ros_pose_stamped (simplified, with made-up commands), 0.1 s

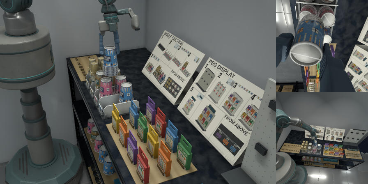R 432 -408 284, 7 -21 -98, 97 -20 11, 57. Base. Camera 80 -1509 746, 34 79 -51, 92 -38 2
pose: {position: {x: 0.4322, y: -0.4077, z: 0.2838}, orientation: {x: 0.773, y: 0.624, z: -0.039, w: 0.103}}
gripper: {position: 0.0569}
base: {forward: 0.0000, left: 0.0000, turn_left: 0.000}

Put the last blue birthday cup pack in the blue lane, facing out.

pose: {position: {x: 0.4090, y: -0.4630, z: 0.2760}, orientation: {x: 0.868, y: 0.483, z: -0.064, w: 0.099}}
gripper: {position: 0.0548}
